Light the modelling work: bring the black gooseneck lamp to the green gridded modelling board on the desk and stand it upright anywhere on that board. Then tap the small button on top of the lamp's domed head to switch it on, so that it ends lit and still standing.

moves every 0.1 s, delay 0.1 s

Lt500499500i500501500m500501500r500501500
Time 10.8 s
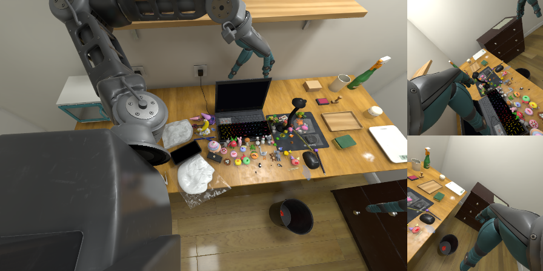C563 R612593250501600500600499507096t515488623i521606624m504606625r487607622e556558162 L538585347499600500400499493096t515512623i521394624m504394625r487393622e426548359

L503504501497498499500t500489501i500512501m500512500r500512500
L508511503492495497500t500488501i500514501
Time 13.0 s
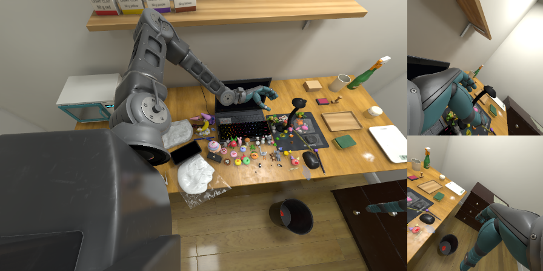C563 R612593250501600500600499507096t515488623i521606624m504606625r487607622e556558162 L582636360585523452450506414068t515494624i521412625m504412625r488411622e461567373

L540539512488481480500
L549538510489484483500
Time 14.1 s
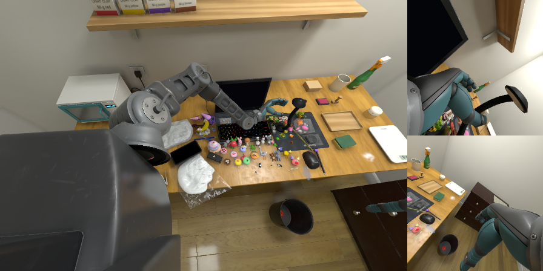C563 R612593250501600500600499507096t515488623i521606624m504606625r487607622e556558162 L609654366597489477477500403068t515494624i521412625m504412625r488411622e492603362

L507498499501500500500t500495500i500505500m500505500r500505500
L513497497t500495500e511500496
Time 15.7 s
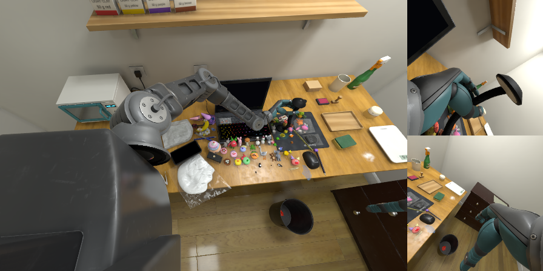C563 R612592250501600500600499507096t515488623i521606624m504606625r487607622e556558162 L620652363597489477478503403026t516476624i521435626m504435626r488435622e500605357

Lt499495500i500506500m500505500r500505500
Lt500495500i500506500m500505500r500505500
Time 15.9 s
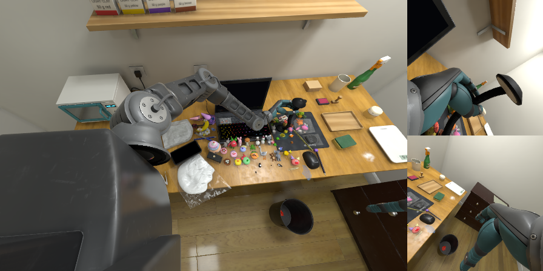C563 R612592250501600500600499507096t515488623i521606624m504606625r487607622e556558162 L620652363597489477478503403018t515472624i521439626m504439626r488439622e500605357

Lt500495500i500506500m500506500r500505500
Lt500500499i500500499m500503500r500505500
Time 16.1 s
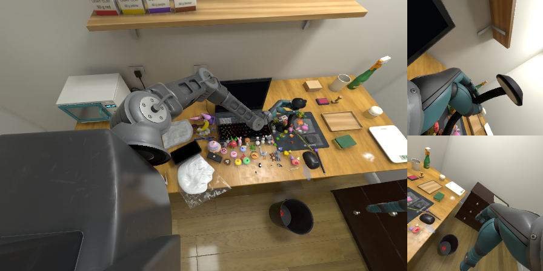C563 R612592250501600500600499507096t515488623i521606624m504606625r487607622e556558162 L620652363597489477478503403015t515471625i521441626m504441626r488442622e500605357

Lt501492498i500505498m500502499r500506500
Lt501485496i499508497m500502498r500502499
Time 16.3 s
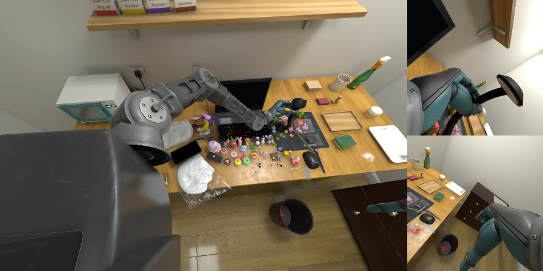C563 R612592250501600500600499507096t515488623i521606624m504606625r487607622e556558162 L620652363597489477478503403015t515472625i521442625m504442626r487444622e500605357

Lt502480494i499510497m500504497r500503499
Lr500504498
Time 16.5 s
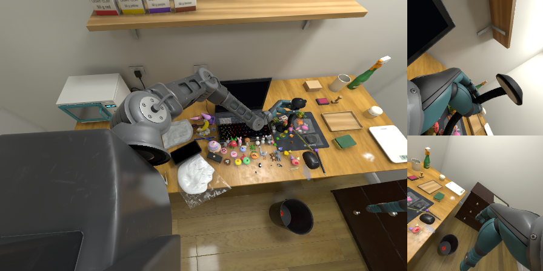C563 R612592250501600500600499507096t515488623i521606624m504606625r487607622e556558162 L620652363597489477478503403014t515470625i521442626m504442626r487443622e500605357

Lt502481494i500511496m500505498r501504499
hold
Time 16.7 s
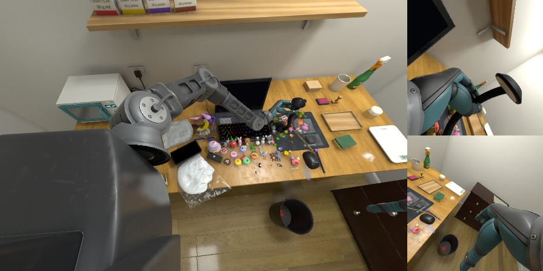C563 R612592250501600500600499507096t515488623i521606624m504606625r487607622e556558162 L620652363597489477478503403013t515470624i521442626m504442625r487443622e500605357

Lr501504498
hold
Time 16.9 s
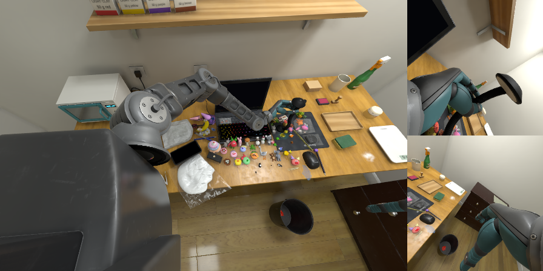C563 R612592250501600500600499507096t515488623i521606624m504606625r487607622e556558162 L620652363597489477478503403013t515470624i521442626m504442625r488443622e500605357

hold
hold
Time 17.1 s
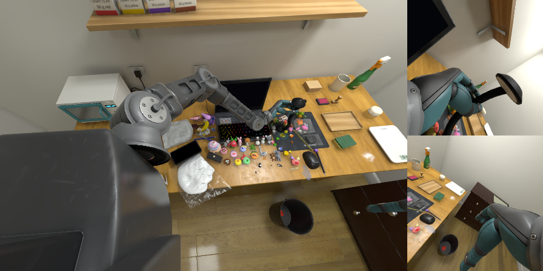C563 R612592250501600500600499507096t515488623i521606624m504606625r487607622e556558162 L620652363597489477478503403013t515470624i521442626m504442625r487444622e500605357

hold
R500497500e500497500 L500497500e500496500
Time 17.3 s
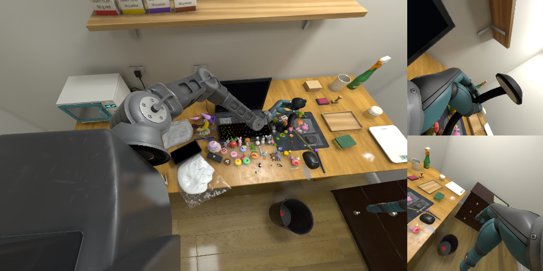C563 R612592250501600500600499507096t515488623i521606624m504606625r487607622e556558162 L620652363597489477478503403013t515470624i521442626m504442625r487444622e500605357

R500492500e500491500 L500492500e500490500
R500484500e500484500 L500484501e500483500
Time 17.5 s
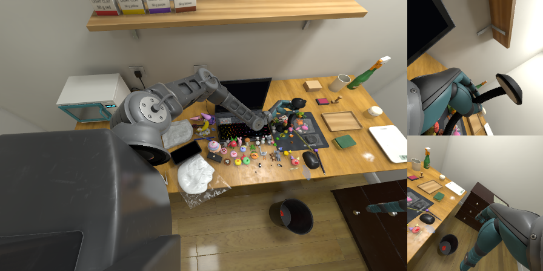C563 R612592250501600500600499507096t515488623i521606624m504606625r487607622e556558162 L620652363597490477478503403013t515470624i521442626m504442625r487444622e500605357

R500478500e500479500 L501477501e500477501
R500472500e500475501 L501471501e498474503
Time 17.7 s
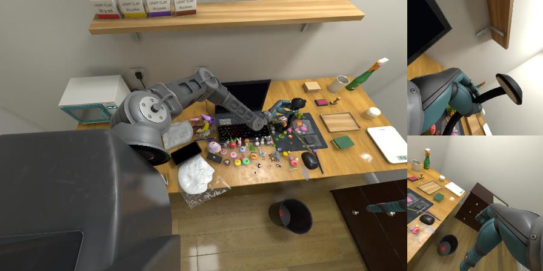C563 R612592250501600500600499507096t515488623i521606624m504606625r487607622e556558162 L620652364597489477478503403013t515470624i521442626m504442625r487444622e500605357

R500473500e500476501 L501471500e497475503
R501475500e500477501 L500475500e498477502
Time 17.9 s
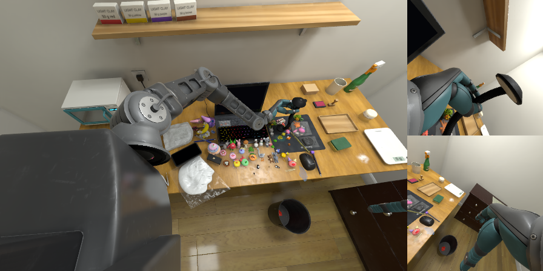C563 R612591250501600500600499507096t515488623i521606624m504606625r487607622e556557162 L620650363597489477478503403013t515470624i521442626m504442625r487444622e499604358

R500480500e500479500 L500480500e500479500
R500482500e500480500 L500481500e500480500
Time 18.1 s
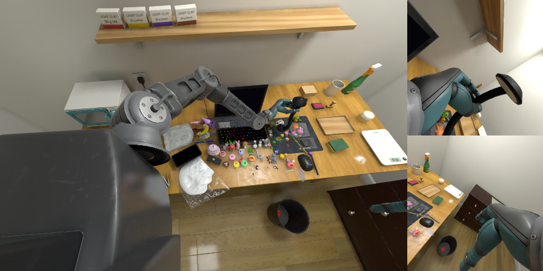C563 R612590250501600500600499507096t515488623i521606624m504606625r487607622e556557162 L620650363597489477478503403013t515470624i521442626m504442625r487444622e499604358

R500482500e500481500 L501481500e500480500
R501482500e500482500 L500481500e500481500
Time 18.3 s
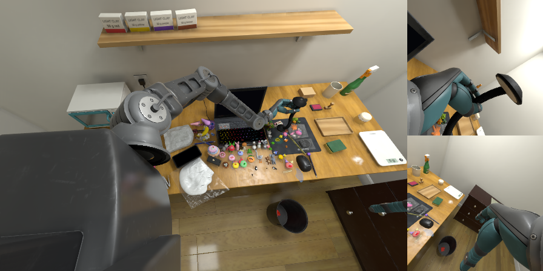C563 R612591250501600500600499507096t515488623i521606624m504606625r487607622e556557162 L620650363597489477478503403013t515470624i521442626m504442625r487444622e500604358

R501480500e500481500 L500480500e499480500
R500480500e500480500 L500480500e499480500
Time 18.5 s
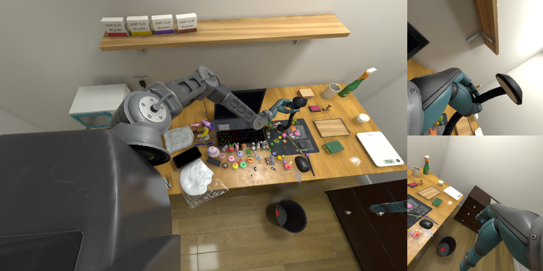C563 R613591250501600500600499507096t515488623i521606624m504606625r487607622e556558162 L620650363597489477478503403013t515470624i521442626m504442625r487444622e500605358

R500479501e500480500 L500479500e499479500
R500479500e500479500 L500479500e500478500
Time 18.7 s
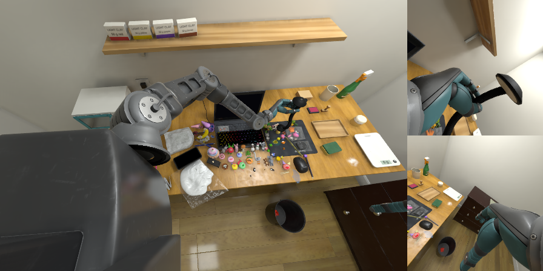C563 R612591250501600500600499507096t515488623i521606624m504606625r487607622e556557162 L620650363597489477478503403013t515470624i521442626m504442625r487444622e499604358

R500479500e500479500 L500478500e500478500
R500482500e500480499 L501481501t501482494e501480499
